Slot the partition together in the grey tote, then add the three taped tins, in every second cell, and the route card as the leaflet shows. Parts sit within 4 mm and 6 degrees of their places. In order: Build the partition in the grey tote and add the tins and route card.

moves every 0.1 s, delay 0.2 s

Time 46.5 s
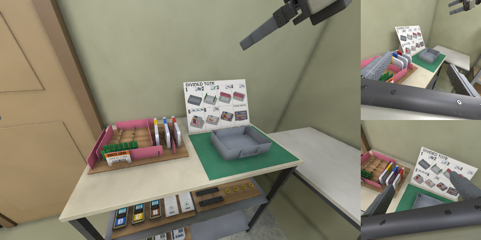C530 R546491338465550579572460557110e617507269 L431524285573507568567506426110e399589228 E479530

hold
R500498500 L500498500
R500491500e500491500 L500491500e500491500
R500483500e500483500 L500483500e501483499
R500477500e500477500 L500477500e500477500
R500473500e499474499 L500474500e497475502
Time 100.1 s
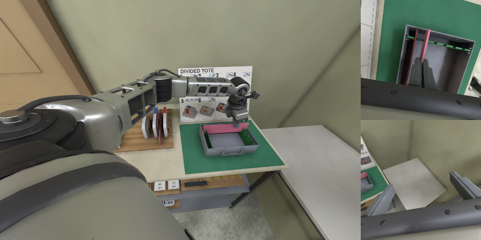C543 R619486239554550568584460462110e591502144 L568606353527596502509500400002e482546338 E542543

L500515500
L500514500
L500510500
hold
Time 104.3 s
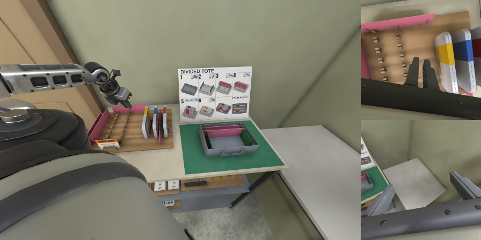C543 R619487239554550568584460462110e591502144 L431591373511592537596500473010e390523293 E542543

L444510508501486500500
L446512507501487500500e499504498
L451514507501488501500e500505501
L465514505501491501500e500507502
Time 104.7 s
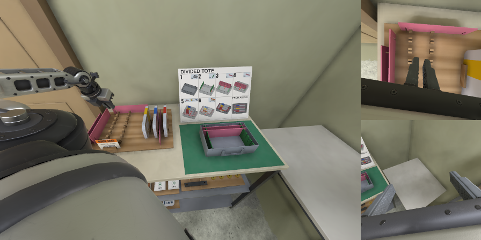C543 R619487239554550568584460462110e591502144 L407595377503591541600500494010e389523288 E542543

L480513503501494500500e501503504
L491507502e501500503
Le500501500
hold
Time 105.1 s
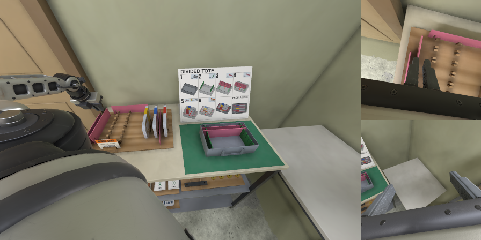C543 R619486239554550568584460462110e591502144 L391601379497591542600500508010e389525289 E542543

hold
L501509499
L501517499
L500520500
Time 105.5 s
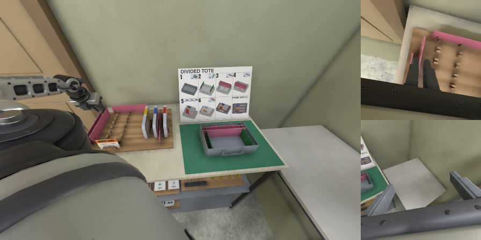C543 R619486239554550568584460462110e591502144 L390601379496591542600500509010e389525289 E542543

L500520500
L500518500
L501514500
L500508500
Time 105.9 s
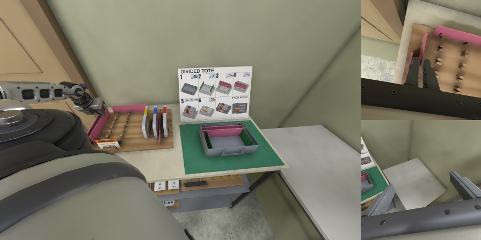C543 R619486239554550568584460462110e591502144 L391609379496591542600500509010e390526291 E542543

hold
hold
L500500500500500501490
hold
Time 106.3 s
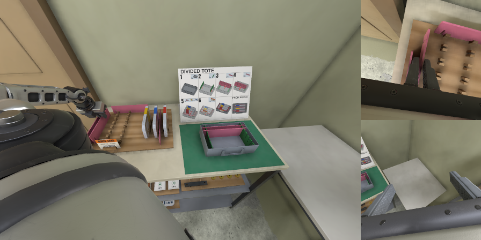C543 R619486239554550568584460462110e591502144 L391613379496591542600500509010e390527293 E542543

L501500500
hold
hold
hold
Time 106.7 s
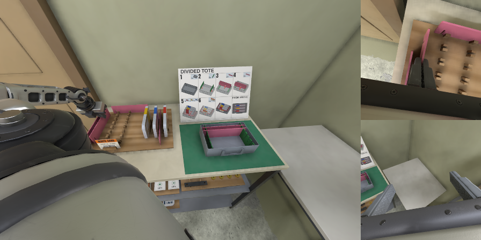C543 R619486239554550568584460462110e591502144 L391613379496591542600501509002e390527293 E542543

L500491500
L500482500
L500473499e496498488
L501468500
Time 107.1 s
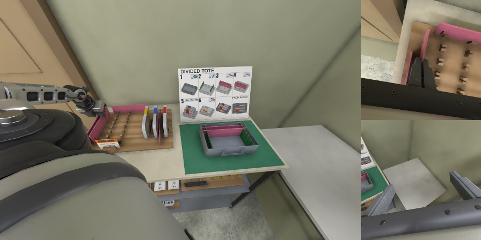C543 R619486239554550567584460462110e591502144 L391611379496591542600501509002e390527293 E542543

L505469499500502499500
L512474498500504499500
L523478497500506500500
L533480495499508500500
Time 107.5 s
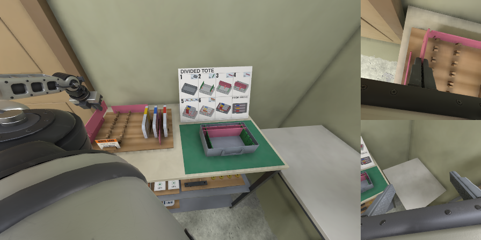C543 R619486239554550567584460462110e591502144 L392598378497591542600500507002e389525288 E542543

L543482493499510500500e500497498
L550485492500512500500e500499499
L554488492500514500500e501500504
L555491492500514499500e502500508
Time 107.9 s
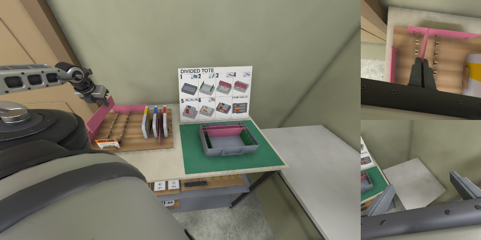C543 R619486239554550567584460462110e591502144 L408589376502591542600501494002e388522286 E542543

L555493491500514499500e503501511
L555494491500514500500e503502513
L556495491500514500500e505505518
L555497491500514500500
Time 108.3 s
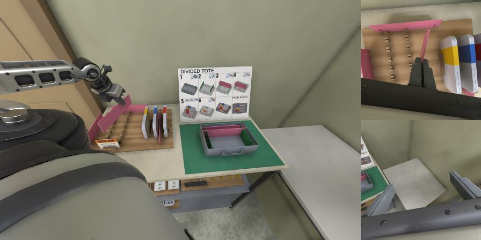C543 R619486239554550567584460462110e591502144 L431586372511591541596501473002e389522288 E542543

L555498490500514499500
L555498490499514499500
L556498490499514500500
L556500490500514500500
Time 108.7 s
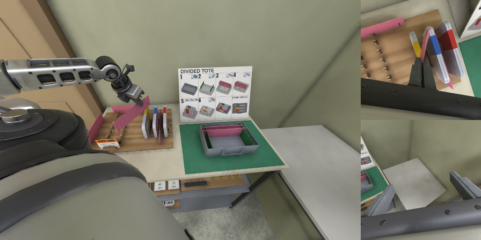C543 R619486239554550568584460462110e591502144 L456584368519591538589500454002e392524297 E542543

L555501491500514499500
L555500490500514499500
L555501490500514500500
L555502490500514500500
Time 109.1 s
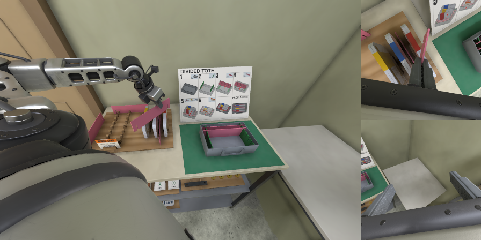C543 R619486239554550567584460462110e591502144 L479584364527591532577500436002e400527311 E542543

L555502490500514500500
L555502490500514499500
L554503490500514499500e541508527
L554504490500514500500
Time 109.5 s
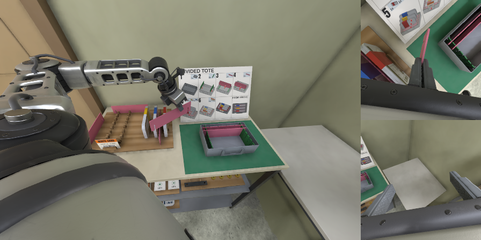C543 R619486239554550567584460462110e591502144 L503585359533591526562500422002e413533326 E542543

L554504490501514500500
L554505490500514499500
L554506490500514499500
L554507489500514500500
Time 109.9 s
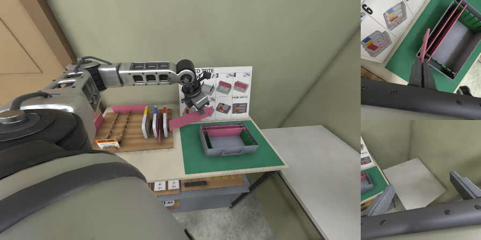C543 R619486239554550567584460462110e591502144 L527587355537591518544500410002e432537337 E542543

L554508489500514500500
L553509490500513499500
L550511491501513499500
L545513491501512499500
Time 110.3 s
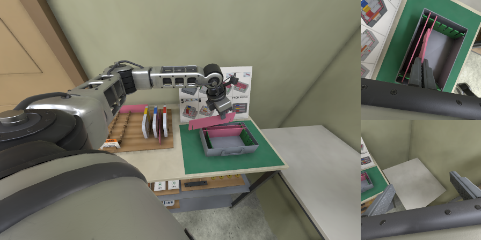C543 R619486239554550567584460462110e591502144 L550590351541591510524499403002e453541341 E542543

L532513494500508499500
L518512497500504500500
L507507499500502500500
L502503500
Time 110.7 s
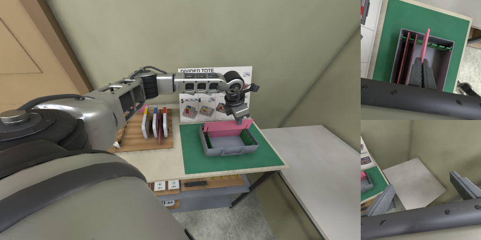C543 R619487239554550567584460462110e591502144 L567595348542591504510499400002e471545340 E542543

hold
hold
L500506500
L500513500
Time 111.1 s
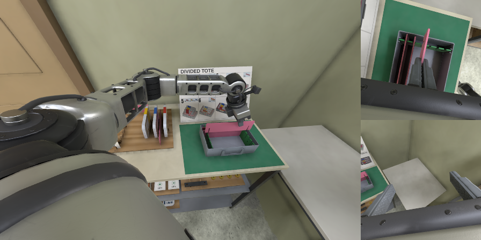C543 R619486239554550567584460462110e591502144 L568597347542591503509499400002e473546340 E542543

L500517500
L500517501
L499515500
L500512500
